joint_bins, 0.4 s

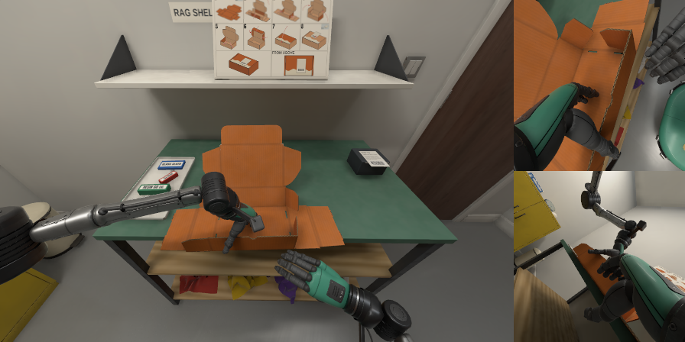R joints -30 16 2 116 114 -57 -125, 321 -88 815, 59 61 -53, 2 65 76, 70, tips 15 4 124, 21 89 126, 4 89 126, -13 90 122, -27 90 109. L joints 71 41 -81 117 57 -75 37, 401 48 855, -23 19 -96, -75 59 29, 96, tips 16 12 123, 21 -106 124, 4 -114 123, -12 -107 121, -28 -105 102. Torso joints 257. Base. Head 0 33. Camera 136 1 1321, 78 0 -63, 0 -100 0

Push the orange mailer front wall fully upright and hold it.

140 163 148 90 151 84 160 186 128 128 128 128 128 128 128 128 128 128 128 128 128 128 128 128 128 128 128 128 128 128 255 128 128 128 128 128 128 127 133 130 128 128 128 128 128 128 128 128 128 128 128 128
